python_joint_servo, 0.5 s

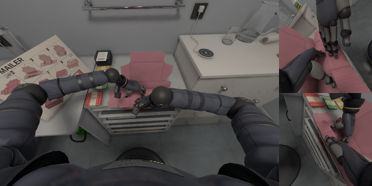R joints 57 29 -80 126 46 -89 55, 354 -22 829, -23 -16 -96, 78 56 -28, 31, tips 55 104 74, 27 144 97, 6 155 100, -18 145 97, -40 122 86. L joints 63 40 -83 101 77 -48 -22, 487 57 796, 5 2 -100, -21 98 1, 96, tips 16 12 123, 21 -104 125, 3 -108 125, -12 -107 121, -27 -101 104. Torso joints 654. Base. Camera 117 4 1355, 58 3 -82, 6 -100 0
right.servo_j([0.988, 0.503, -1.389, 2.199, 0.798, -1.561, 0.956])
right.gripper.move(0.031)
right.move_thumb(0.055, 0.104, 0.074)
right.move_index(0.027, 0.144, 0.097)
right.move_middle(0.006, 0.155, 0.100)
right.move_ring(-0.018, 0.145, 0.097)
right.move_little(-0.040, 0.122, 0.086)
left.servo_j([1.094, 0.690, -1.452, 1.758, 1.349, -0.833, -0.381])
left.gripper.move(0.096)
left.move_thumb(0.016, 0.012, 0.123)
left.move_index(0.021, -0.104, 0.125)
left.move_middle(0.003, -0.108, 0.125)
left.move_ring(-0.012, -0.107, 0.121)
left.move_little(-0.027, -0.101, 0.104)
torso.move(0.654)
base.move(0.000, 0.000, 0.000)

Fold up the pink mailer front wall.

right.servo_j([0.988, 0.485, -1.394, 2.142, 0.827, -1.568, 0.943])
right.gripper.move(0.029)
right.move_thumb(0.056, 0.104, 0.074)
right.move_index(0.027, 0.143, 0.097)
right.move_middle(0.002, 0.152, 0.103)
right.move_ring(-0.018, 0.145, 0.098)
left.servo_j([1.098, 0.669, -1.467, 1.728, 1.364, -0.865, -0.395])
left.move_thumb(0.015, 0.012, 0.123)
left.move_index(0.021, -0.106, 0.124)
left.move_middle(0.008, -0.102, 0.127)
left.move_ring(-0.012, -0.107, 0.122)
left.move_little(-0.028, -0.104, 0.102)
torso.move(0.653)
